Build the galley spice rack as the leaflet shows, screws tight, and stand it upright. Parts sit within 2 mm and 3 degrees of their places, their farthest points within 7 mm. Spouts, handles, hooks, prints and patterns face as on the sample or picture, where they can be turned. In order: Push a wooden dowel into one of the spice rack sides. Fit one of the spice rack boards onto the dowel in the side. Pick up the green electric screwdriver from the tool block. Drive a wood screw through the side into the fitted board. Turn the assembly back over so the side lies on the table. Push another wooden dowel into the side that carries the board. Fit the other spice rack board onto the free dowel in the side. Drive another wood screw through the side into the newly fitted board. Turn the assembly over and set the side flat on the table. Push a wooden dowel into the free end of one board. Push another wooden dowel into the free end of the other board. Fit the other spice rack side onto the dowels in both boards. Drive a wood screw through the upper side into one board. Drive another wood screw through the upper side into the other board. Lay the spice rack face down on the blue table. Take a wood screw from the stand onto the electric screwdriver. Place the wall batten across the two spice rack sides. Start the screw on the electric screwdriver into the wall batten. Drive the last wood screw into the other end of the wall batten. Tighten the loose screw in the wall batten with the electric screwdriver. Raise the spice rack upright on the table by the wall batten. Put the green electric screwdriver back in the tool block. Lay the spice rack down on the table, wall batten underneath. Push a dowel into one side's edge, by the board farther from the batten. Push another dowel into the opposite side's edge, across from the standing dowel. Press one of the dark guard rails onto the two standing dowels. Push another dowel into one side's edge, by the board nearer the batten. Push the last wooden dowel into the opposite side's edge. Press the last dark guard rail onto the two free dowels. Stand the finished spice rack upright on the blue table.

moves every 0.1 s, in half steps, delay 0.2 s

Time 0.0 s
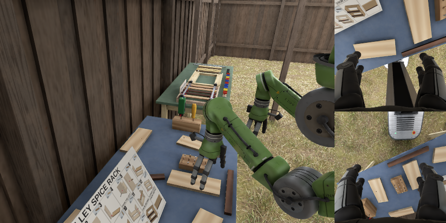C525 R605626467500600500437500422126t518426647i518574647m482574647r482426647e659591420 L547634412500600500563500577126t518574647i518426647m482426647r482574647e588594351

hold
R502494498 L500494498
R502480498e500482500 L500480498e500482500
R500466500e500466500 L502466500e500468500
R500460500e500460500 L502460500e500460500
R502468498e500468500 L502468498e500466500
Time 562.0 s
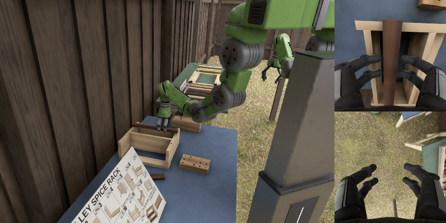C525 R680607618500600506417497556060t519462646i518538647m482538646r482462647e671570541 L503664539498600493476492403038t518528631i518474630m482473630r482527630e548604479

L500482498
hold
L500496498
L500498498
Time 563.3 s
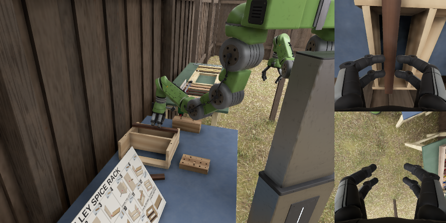C525 R680607618500600506417497556060t519462646i518538647m482538646r482462647e671570541 L494658541490599495476492403021t519519629i518482629m482482629r482518629e545601482

L403494519508502523500t500498501i500500501m500500501r500500501
L407494519508502523500t500490495i500515492m500515492r500485492
L415496519506502522500t500498500i500501500m500501500r500499500
L429500515506502520500i500498501m500498501r500502501
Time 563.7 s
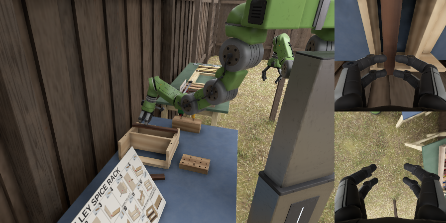C525 R680607618500600506417497556060t519462646i518538647m482538646r482462647e671570541 L471657547473596499476493403015t519516631i518485631m482486631r482514630e538598486

L443502512505502516500
L458506507505502512500
L472508504503500510500
L486506501
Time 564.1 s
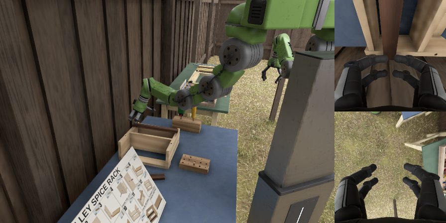C525 R680607618500600506417497556060t519462646i518538647m482538646r482462647e671570541 L457658551462592503476493403012t519514631i518487630m482487630r482513630e532593490

L496500500
hold
hold
hold
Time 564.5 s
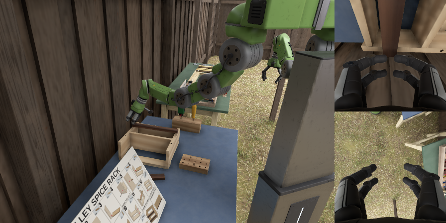C525 R680607618500600506417497556060t519462646i518538647m482538646r482462647e671570541 L454659551459591503476493403012t519514631i518486630m482486630r482514630e530592491

hold
L502502498t500494499i500505500m500505500r500495500
L502508498
L502512498t500495500i500505500
L500512498t500496500i500505500m500505500r500495500
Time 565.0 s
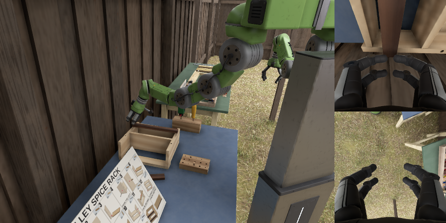C525 R680607618500600506417497556060t519462646i518538647m482538646r482462647e671570541 L454659551459591503476493403011t519513631i518486631m482487630r482514630e530592491

L502516498t500502500i500505500m500505500r500495500
L502528498m500505500
L502536496t500497498i500506497m500507496r500494496
L501538492t500487493i500517488m500519485r500481485
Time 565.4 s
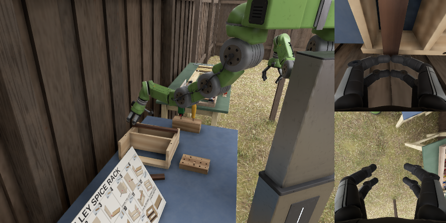C525 R680607617500600506417496556060t519462646i518538647m482538646r482462647e671570541 L454661552459591504476493403000t519508630i518493630m482493631r482507630e530591492

L501542490t500480487i500526478m500528473r500471473
L503544488t500480487i500528477m500530470r500469470
L503546488m500529472r500471472
hold
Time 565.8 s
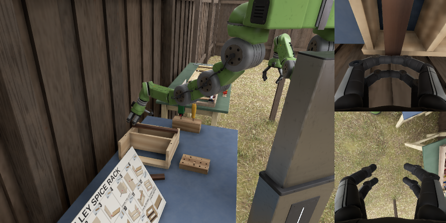C525 R681607617499600506417496556060t519462646i518538647m482538646r482462647e671570541 L454662553459591504476494403000t519507625i518496626m482495629r482505629e529590493

L503546488498500500500i500528478
hold
hold
L513514485498500498500t500483490i500525481m500527475r500473476
L525486482498498496500t500492497i500513493m500515488r500485488
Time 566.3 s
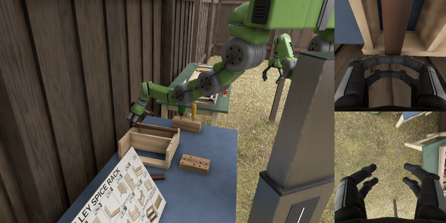C525 R681607617499600506417496556060t519462646i518538647m482538646r482462647e671570542 L454662553459591505475494403000t519507625i518496625m482495629r482505629e528589494

L546478476496498494500t500504502i500497501m500498499r500502499
L568478477497498492500t500509503i500490503m500491502r500509502
L592486469497500486500m500491502
L604488468497498482500r500507502
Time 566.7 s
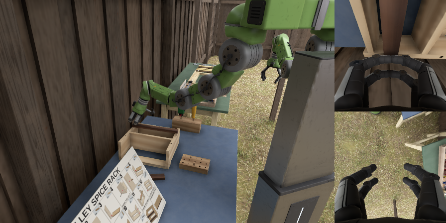C525 R679607618500600505417497556060t519462646i518538647m482538646r482462647e671570542 L458661551463593503476493403000t519507628i518496627m482495629r482505628e532594490

L608494468494498480500
L606500470492498481500
L606502472492498479500
L604502472494498478500
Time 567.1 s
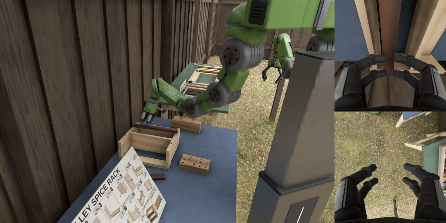C525 R681607617500600506417496556060t519462646i518538647m482538646r482462647e671569541 L479658544473596500476494403012t519515630i518486630m482486631r482514630e542601483

L600502470494498478500
L596502471494498480500
L582502474495500484500
L569506479495500486500
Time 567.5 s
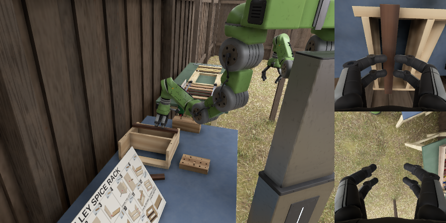C525 R680607618500600505417497556060t519462646i518538647m482538646r482462647e671569541 L498659540485599497476493403013t519515630i518486630m482486631r482514630e551604476

L549510484497498488500
L533512489497498490500
L515508493
hold
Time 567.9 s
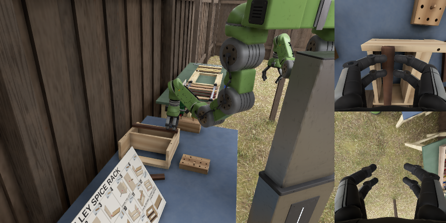C525 R680607617500600506417497556060t519462646i518538647m482538646r482462647e671569541 L516660534496600493476493403013t519515630i518486630m482486631r482514630e556605471

hold
L500498498
Lt500497500i500502500m500503500r500497500
L498504504t500494500i500505500m500505500r500495500
L499510508m500505500
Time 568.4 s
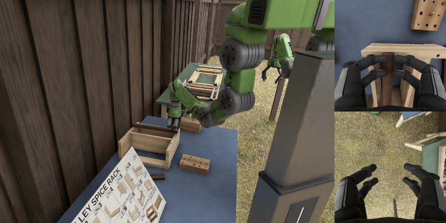C525 R680607618500600506417497556060t519462646i518538647m482538646r482462647e671569541 L518661534498600492476492403013t519515630i518486630m482486631r482514630e556605471

L498514506t500496500i500505500m500505500r500495500
L500514500t500497500i500505500m500505500r500495500
L500522496t500497501i500504501m500505500r500495500
L500530494i500504501
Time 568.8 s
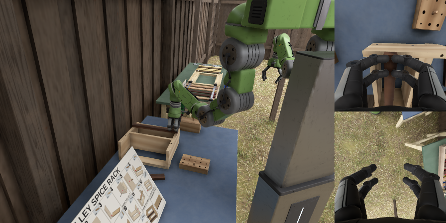C525 R680607618500600506417497556060t519462646i518538647m482538646r482462647e671569541 L518662535498600492476492403003t519510630i518490630m482490630r482510630e556605472

L499538492500500500500t500497502
L499540492
L499540492
L499538492t500498499i500506498m500507497r500493497
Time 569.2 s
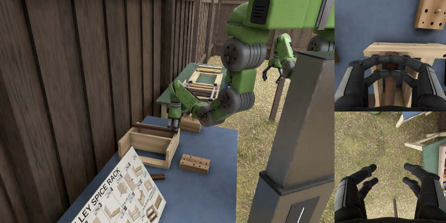C525 R681607617499600506417496556060t519462646i518538647m482538646r482462647e671569542 L518663536497600494476494403000t519507629i518494629m482494630r482507630e556605473

Lt500489492i500519487m500519486r500481486
Lt500482485i500528475m500529474r500471474
Lt500480484i500530473m500531472r500469472
Lt499480486i500529475m500530474r500470474
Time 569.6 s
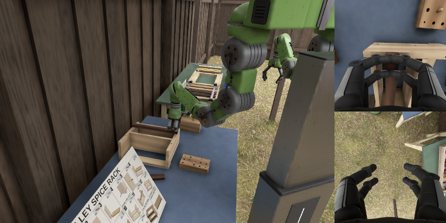C525 R681607617499600506417496556060t519462646i518538647m482538646r482462647e671570542 L518664536497600494476494403000t519506628i518495628m482495629r482507628e556606473

L499526490t499481486r500470475
L501494488t500487492i500521485m500522484r500477484
L501456488t500500499i500504497m500504497r500495497
L500430496t500510503i500489502m500490502r500510502
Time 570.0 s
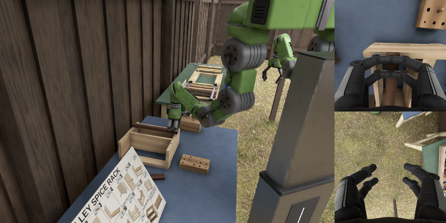C525 R681607617499600506417496556060t519462646i518538647m482538646r482462647e671570542 L518664536498600494476494403000t518505627i518495628m482495628r482506628e556606473

L500426498500502500500t500511503i500487503m500488502r500512502
L502436496
L502446496500500500500t500504501
L500458496i500498500
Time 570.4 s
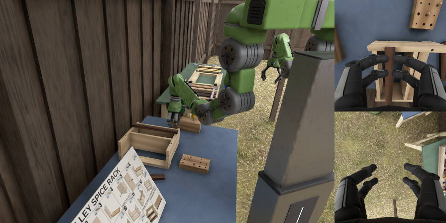C525 R680607618500600506417497556060t519462646i518538647m482538646r482462647e671569542 L517652536498600493475493403012t518515630i518487630m482487630r482514630e556603472

L500470498
L498484498
hold
L500500496
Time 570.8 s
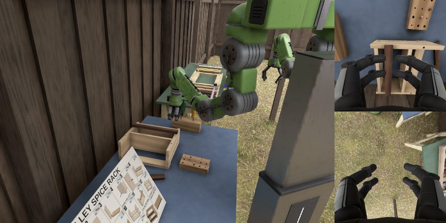C525 R680607618500600506417497556060t519462646i518538647m482538646r482462647e671569541 L518644535498600494475493403017t518517631i518483631m482483631r482517630e555599473

hold
hold
hold
B501500504
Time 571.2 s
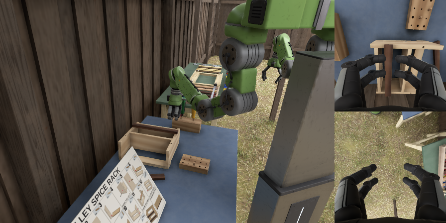C525 R680607618500600506417497556060t519462646i518538647m482538646r482462647e671569541 L518644535498600493475493403017t518517631i518483630m482483631r482517630e555598473

B505499514
B510497530
B515496545
B520495558
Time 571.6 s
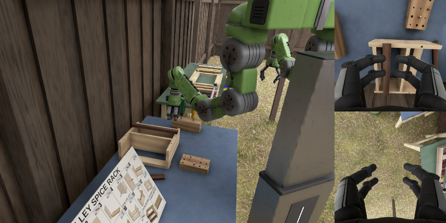C525 R676607620499600506416496553060t519462646i518538647m482538646r482462647e670570543 L516643533498600493478493403017t518517631i518483630m482483631r482517630e555598473

B523494566
B525494572
B525494573
B524495570
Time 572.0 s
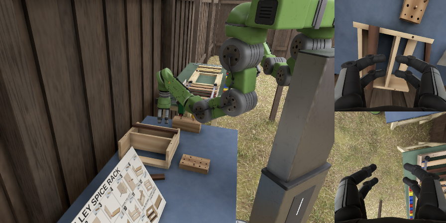C525 R643607636498600505408497538060t519462646i518538647m482538646r482462647e652569557 L501644523499600493495493400017t518517631i518483630m482483631r482517630e550598470

B521495564
B518496554
B513496541
B508498526
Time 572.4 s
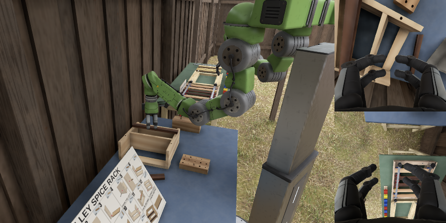C525 R607607645498600505402497521060t519462646i518538647m482538646r482462647e627569571 L487644508501600493513493401017t518517631i518483630m482483631r482517630e545598464

B503499511
hold
hold
hold
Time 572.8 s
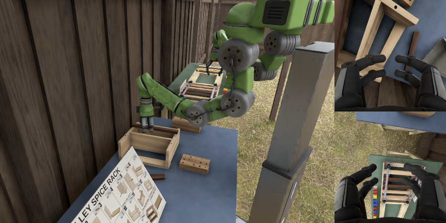C525 R589607647497600505401497512060t519462646i518538647m482538646r482462647e616569575 L482644500501600493521493403017t518517631i518483630m482483631r482517630e544598461

hold
hold
L511514511498506502500
L526526522496512506500
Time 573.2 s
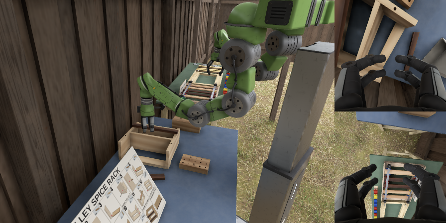C525 R591607647497600505401497513060t519462646i518538647m482538646r482462647e617569575 L483644500501600493521493403017t518517631i518483630m482483631r482517630e544598462

L545536535493520509500
L562540543489526511500
L584542546485536511500
R502498498 L606540542483542511500
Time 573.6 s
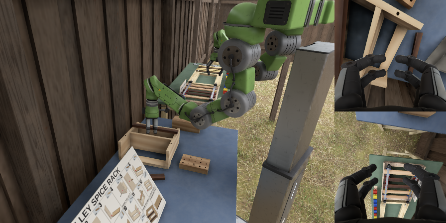C525 R590607647497600505401497512060t519462646i518538647m482538646r482462647e616569575 L487648505497599490513490401017t518517631i518483630m482483631r482517630e547601462

L618532523489548509500
L624528496498552506500
L618532463510554503500
L606540440520554498500
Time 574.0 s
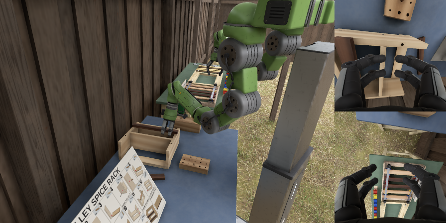C525 R590607647497600505401497512060t519462646i518538647m482538646r482462647e616569575 L511657513483597483481479404017t518517631i518483630m482483631r482517630e559606460

L583548433524550494500
L562552443521544492500
L539548461517534493500
L524540476514526495500
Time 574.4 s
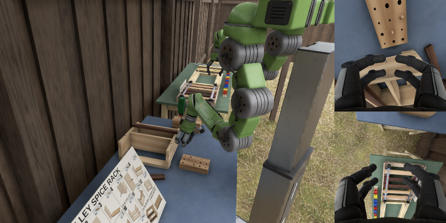C525 R591607647497600505401496512060t519462646i518538647m482538646r482462647e616569575 L531666503480598503446491416017t518517631i518483630m482483631r482517630e573609434

L511534487508518497500
L506528494504508500500
L502516498502502500500
hold
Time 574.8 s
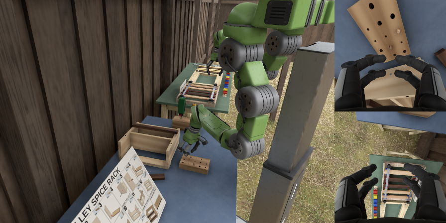C525 R590607647497600505401497512060t519462646i518538647m482538646r482462647e616569575 L535675499485598513432499426017t518517631i518483630m482483631r482517630e580608422

L500500496
hold
L500502498
L502512498
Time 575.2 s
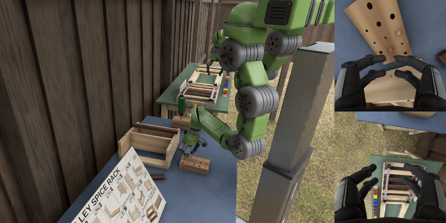C525 R590607647497600505401497512060t519462646i518538647m482538646r482462647e616569575 L536676499485598514432500427017t518517631i518483630m482483631r482517630e580608421

L502522496
L502526494
L500524496
L500520498
